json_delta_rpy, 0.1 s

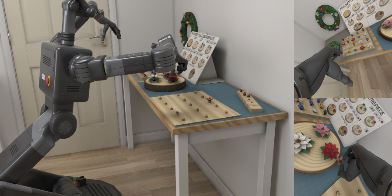R 611 -130 87, 0 0 -100, 95 31 0, 10, tips 18 29 107, 18 63 109, 6 45 66, -10 41 60, -22 41 53. L 478 395 264, 0 0 -100, -100 0 0, 96, tips 15 12 123, 21 -106 124, 4 -106 125, -13 -107 122, -28 -104 102. Base. Camera -377 -1479 501, 48 82 -30, 85 -52 -5

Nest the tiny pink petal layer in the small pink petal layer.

{"right": {"position": {"x": 8.5, "y": 20.8, "z": 2.0}, "rotation": {"roll": 0.0, "pitch": 0.0, "yaw": 2.8}, "grip": 0.06}}
